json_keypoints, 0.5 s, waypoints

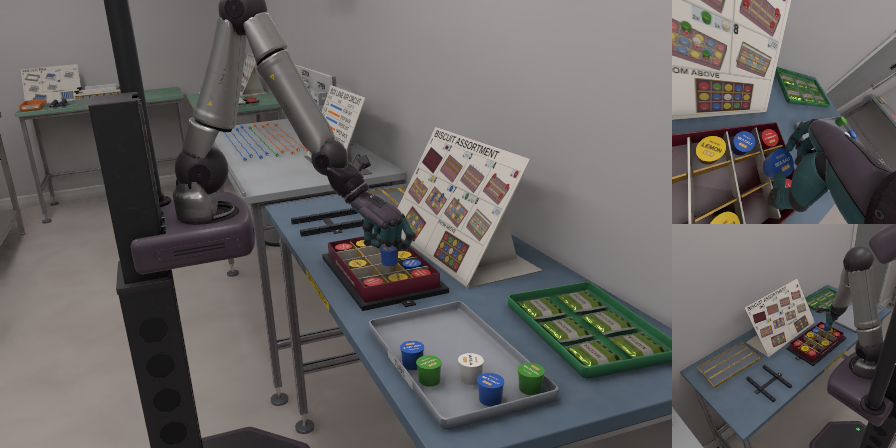R 413 -212 942, 4 2 -100, 69 -72 1, 22, tips 17 21 107, 17 71 108, 6 45 64, -10 43 57, -22 41 52. Base. Camera -21 -1389 1460, 25 91 -34, 95 -29 -7
{"arm": {"points": [408.6, -214.5, 1062.2, 398.5, -197.3, 942.0, 427.6, -227.5, 942.6], "thumb": [17.3, 20.9, 107.0], "index": [17.1, 70.9, 108.0], "middle": [6.4, 44.7, 64.2], "ring": [-10.0, 42.6, 57.3], "little": [-21.6, 40.9, 51.9]}, "base": [0.0, 0.0, 0.000]}

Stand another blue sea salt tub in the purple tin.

{"arm": {"points": [416.3, -188.5, 1053.4, 411.6, -176.3, 933.4, 430.3, -195.2, 933.7], "thumb": [16.7, 23.7, 105.9], "index": [17.9, 66.5, 106.3], "middle": [6.4, 44.7, 64.1], "ring": [-10.3, 42.0, 57.4], "little": [-21.3, 40.9, 51.9]}}
